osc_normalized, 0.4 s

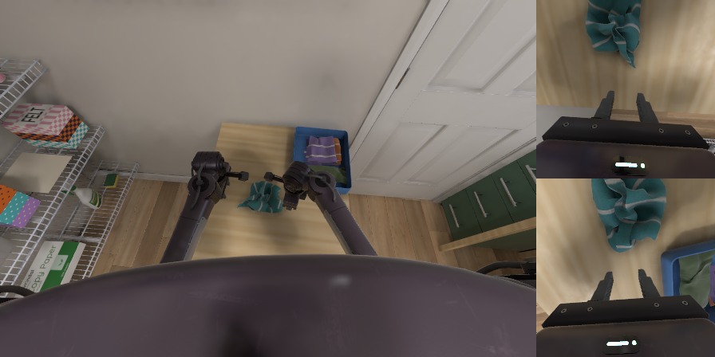R 433 -100 850, 5 -1 -100, 95 -30 5, 45. L 465 138 902, 12 -2 -99, -96 24 -12, 40. Base. Camera 121 -3 1589, 49 -2 -87, -4 -100 0

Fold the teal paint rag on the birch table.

[0.048, 0.081, -0.060, 0.015, 0.050, -0.002, 0.18, -0.007, -0.121, -0.272, 0.017, 0.116, -0.071, 0.28, 0.000, 0.000, 0.000]
